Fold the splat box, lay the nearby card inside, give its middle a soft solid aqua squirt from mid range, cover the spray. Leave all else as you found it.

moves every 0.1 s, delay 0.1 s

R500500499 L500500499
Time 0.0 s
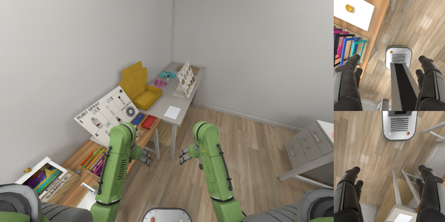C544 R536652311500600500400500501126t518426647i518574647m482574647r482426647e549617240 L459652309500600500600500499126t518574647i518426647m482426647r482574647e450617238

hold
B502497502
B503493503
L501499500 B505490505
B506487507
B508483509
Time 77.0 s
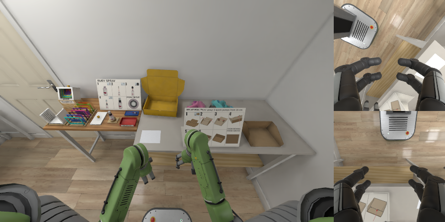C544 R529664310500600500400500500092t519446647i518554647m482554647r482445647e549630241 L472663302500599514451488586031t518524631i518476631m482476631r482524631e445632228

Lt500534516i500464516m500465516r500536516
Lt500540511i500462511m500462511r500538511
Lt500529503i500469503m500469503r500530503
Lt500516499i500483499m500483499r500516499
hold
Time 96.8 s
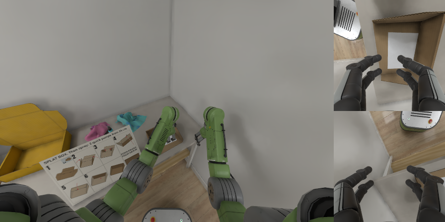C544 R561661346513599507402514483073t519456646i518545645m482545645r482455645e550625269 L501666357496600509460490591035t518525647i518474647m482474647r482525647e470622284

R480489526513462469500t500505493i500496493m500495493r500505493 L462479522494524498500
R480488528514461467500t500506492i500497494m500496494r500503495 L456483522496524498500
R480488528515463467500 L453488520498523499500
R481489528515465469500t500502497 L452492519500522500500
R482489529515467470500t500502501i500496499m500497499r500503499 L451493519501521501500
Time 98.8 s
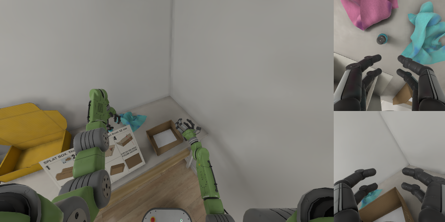C545 R527652378461486591577549540052t519466634i518534634m482534634r482466634e550649244 L400659378501600500556500583035t518526647i518474647m482474647r482526647e427598306

R492518472510468488500e509499528 L489500498
R492518471511469488500
R492518471511469487500
R491518471511468487500
R490518472510469487500 L501499499
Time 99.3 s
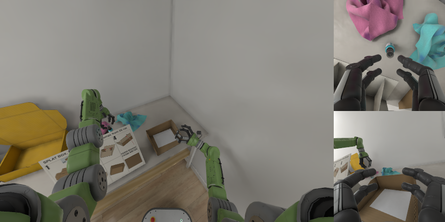C545 R519661363417486554551522583052t519466634i518534634m482534634r482466634e554647257 L392660378500600500559500581035t518526647i518474647m482474647r482526647e422596307

R490516474510471488500
R491514477509474489500
R495509484506481492500
R498504491503489495500
R500501496
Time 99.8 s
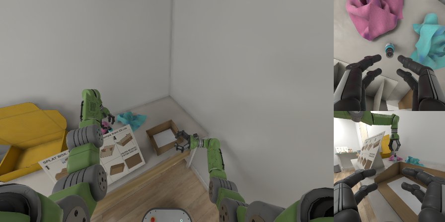C545 R514669349400498509509501600052t519466634i518534634m482534634r482466634e558642273 L392660378500600500559500581035t518526647i518474647m482474647r482526647e422596307

hold
hold
hold
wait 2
R501499499 L502499499
R502499499
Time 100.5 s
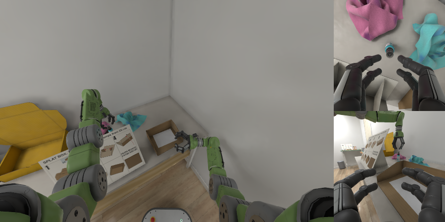C545 R514670348400500506506500600052t519466634i518534634m482534634r482466634e559642275 L392660378500600500558500581035t518526647i518474647m482474647r482526647e422596307

hold
hold
hold
L502509498
L503518498
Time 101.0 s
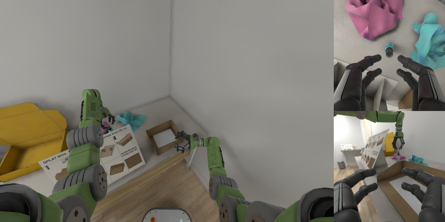C545 R514670349400500506506500600052t519466634i518534634m482534634r482466634e559642275 L392661378500600500558500581035t518526647i518474647m482474647r482526647e422596307

L502522498
L501518499
L501512498
L501505498501500500500
L501501498
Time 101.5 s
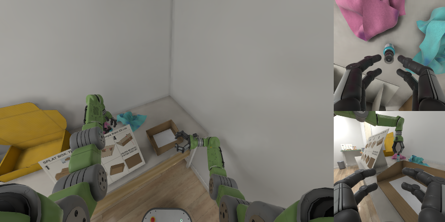C545 R514670349400500506506500600052t519466634i518534634m482534634r482466634e559642275 L393669378500600499559500581035t518526647i518474647m482474647r482526647e423600307

hold
hold
Lt500497500i500504500m500504500r500497500
L500499499t500495500i500506500m500506500r500495500
Lt500495500i500506500m500506500
L500498498t500495500i500506500m500506500r500495500
